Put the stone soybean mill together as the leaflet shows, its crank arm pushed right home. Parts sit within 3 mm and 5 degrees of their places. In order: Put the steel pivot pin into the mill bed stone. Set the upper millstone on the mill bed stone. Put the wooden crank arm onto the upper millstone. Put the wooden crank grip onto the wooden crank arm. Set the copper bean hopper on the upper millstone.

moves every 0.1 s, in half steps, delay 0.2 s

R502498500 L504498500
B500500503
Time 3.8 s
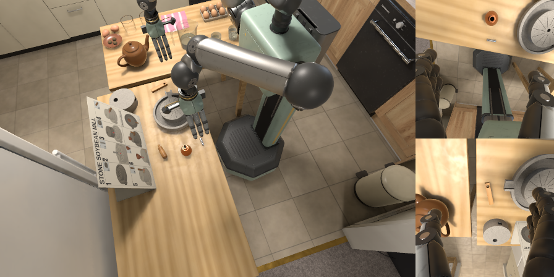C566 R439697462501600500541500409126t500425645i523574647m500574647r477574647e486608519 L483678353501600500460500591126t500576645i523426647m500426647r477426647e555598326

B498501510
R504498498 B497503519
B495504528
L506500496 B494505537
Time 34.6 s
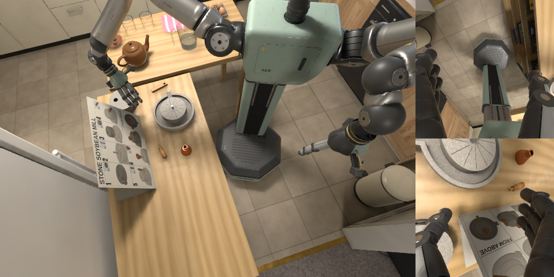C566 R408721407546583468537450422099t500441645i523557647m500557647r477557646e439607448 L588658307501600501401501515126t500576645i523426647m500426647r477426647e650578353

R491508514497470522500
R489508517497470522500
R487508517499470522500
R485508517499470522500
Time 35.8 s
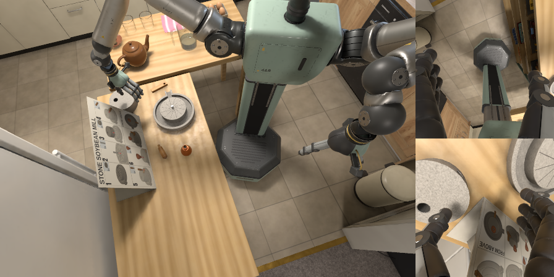C566 R396729417517598490593481470099t500441645i523557647m500557647r477557646e439599433 L588658307501600501401501515126t500576645i523426647m500426647r477426647e650578353

R477510517505470520500
R477510519505470520500
R477510519505470520500
R477520519505470520500
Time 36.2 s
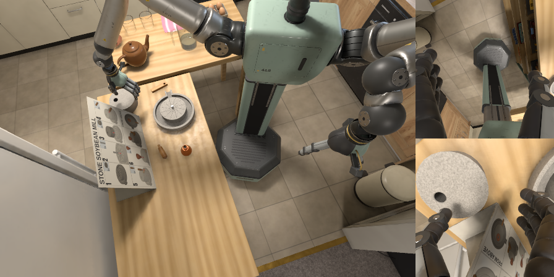C566 R390732421504600496600496493099t500441645i523557647m500557647r477557646e439598428 L588658307501600501401500515126t500576645i523426647m500426647r477426647e650578352

R477534517503470520500
R483542513503478516500
R492542506502490508500
R500532504
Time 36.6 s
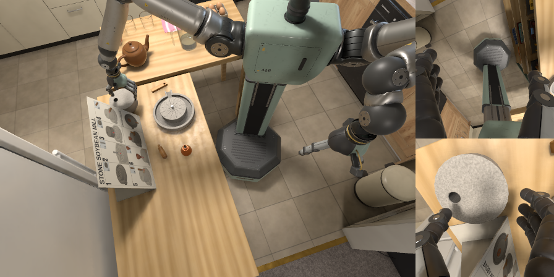C566 R384739425491600498599509514099t500441645i523557647m500557647r477557646e436602426 L588658307501600501401500515126t500576645i523426647m500426647r477426647e650578353

hold
hold
hold
hold
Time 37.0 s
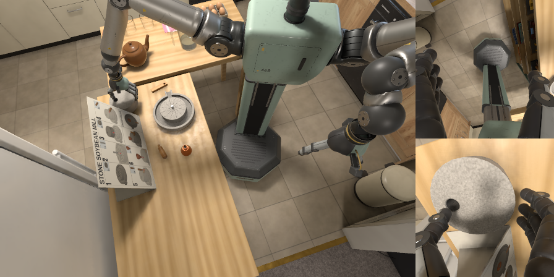C566 R384743425490599499598510515099t500441645i523557647m500557647r477557646e434606426 L588658307501600501401500515126t500576645i523426647m500426647r477426647e650578353

R502512502
R502524504
R502526504
R502524504
